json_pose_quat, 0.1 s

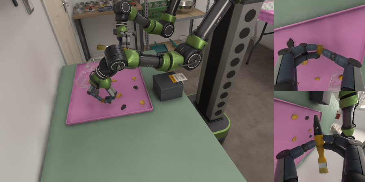R 549 73 998, 8 89 -45, -25 45 86, 15, tips 0 -16 129, 12 16 130, -12 16 130. L 706 296 884, 9 -2 -100, 91 -40 9, 11, tips 0 15 129, 12 -14 131, -12 -12 131. Base. Camera 663 900 1411, -14 -75 -64, -97 25 -7
{"right": {"position": [0.549, 0.073, 0.998], "rotation": [0.101, -0.085, 0.847, 0.516], "gripper": 0.015, "thumb": [0.000, -0.016, 0.129], "index": [0.012, 0.016, 0.130], "middle": [-0.012, 0.016, 0.130]}, "left": {"position": [0.706, 0.296, 0.884], "rotation": [0.032, 0.836, 0.547, 0.033], "gripper": 0.011, "thumb": [0.000, 0.015, 0.129], "index": [0.012, -0.014, 0.131], "middle": [-0.012, -0.012, 0.131]}, "base": [0.000, 0.000, 0.000]}

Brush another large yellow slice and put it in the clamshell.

{"right": {"position": [0.551, 0.096, 0.998], "rotation": [0.085, -0.096, 0.848, 0.514], "gripper": 0.000, "thumb": [0.000, -0.004, 0.122], "index": [0.012, 0.006, 0.125], "middle": [-0.012, 0.006, 0.124]}, "left": {"position": [0.718, 0.279, 0.935], "rotation": [0.113, 0.900, 0.408, 0.108], "gripper": 0.000, "thumb": [0.000, 0.010, 0.127], "index": [0.012, -0.009, 0.129], "middle": [-0.012, -0.008, 0.128]}}
